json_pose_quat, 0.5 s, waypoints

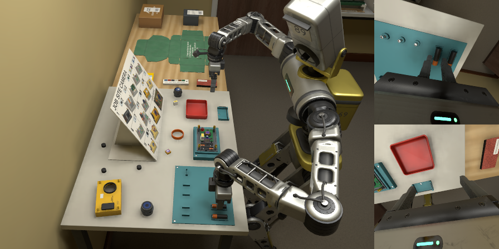R 362 -270 124, 1 0 -100, 1 -100 0, 110. L 348 321 33, 0 0 -100, -1 100 0, 24. Base. Camera 476 947 942, 0 -75 -67, -100 -3 4
{"right": {"position": [0.362, -0.270, 0.124], "rotation": [0.001, 1.000, 0.004, 0.003], "gripper": 0.110}, "left": {"position": [0.348, 0.321, 0.033], "rotation": [0.001, 0.005, -1.000, 0.000], "gripper": 0.024}, "base": [0.000, 0.000, 0.000]}

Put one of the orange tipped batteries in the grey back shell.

{"right": {"position": [0.363, -0.270, 0.124], "rotation": [0.000, 1.000, 0.000, 0.000]}, "left": {"position": [0.347, 0.320, 0.018], "rotation": [0.001, 0.006, -1.000, 0.000]}}
